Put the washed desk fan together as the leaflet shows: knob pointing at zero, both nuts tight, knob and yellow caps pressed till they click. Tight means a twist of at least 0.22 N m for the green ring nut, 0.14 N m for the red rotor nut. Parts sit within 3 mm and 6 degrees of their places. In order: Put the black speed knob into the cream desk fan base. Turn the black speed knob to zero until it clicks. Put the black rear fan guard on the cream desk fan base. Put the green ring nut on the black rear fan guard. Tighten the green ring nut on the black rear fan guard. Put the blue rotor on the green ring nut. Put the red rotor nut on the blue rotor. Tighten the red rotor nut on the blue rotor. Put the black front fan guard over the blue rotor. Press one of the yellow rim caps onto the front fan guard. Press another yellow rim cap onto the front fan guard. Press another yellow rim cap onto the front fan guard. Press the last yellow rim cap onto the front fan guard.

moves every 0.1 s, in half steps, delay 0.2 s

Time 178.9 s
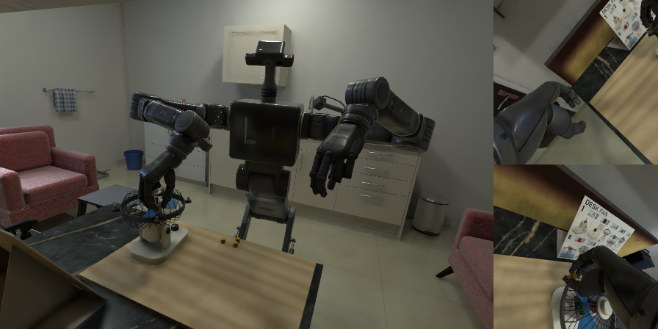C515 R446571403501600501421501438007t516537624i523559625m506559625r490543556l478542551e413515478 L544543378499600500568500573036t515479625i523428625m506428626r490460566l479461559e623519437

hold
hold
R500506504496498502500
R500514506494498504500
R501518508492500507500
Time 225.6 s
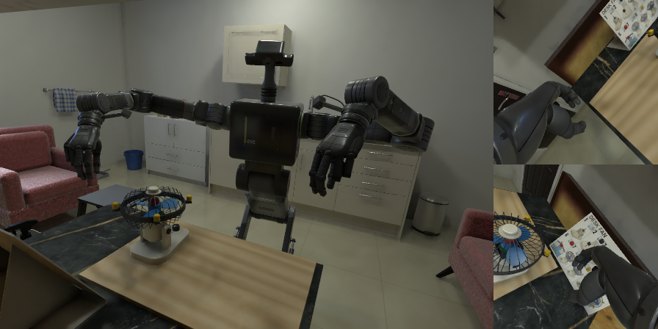C515 R389561430504600495514495401050t515514625i523579625m506579625r490540566l478540559e388514534 L544543378500600500568500573036t515479625i523428625m506428626r490460566l479461559e623519436

R502496502
hold
hold
hold
hold
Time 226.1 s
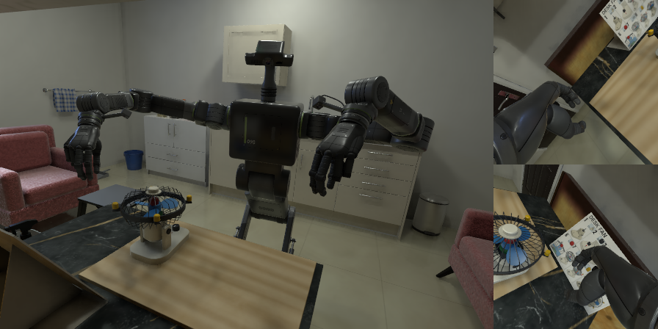C515 R389561430504600495514495401050t515514625i523579625m506579625r490540566l478540559e388514534 L544543378500600500568500573036t515479625i523428625m506428626r490460566l479461559e623519436

done
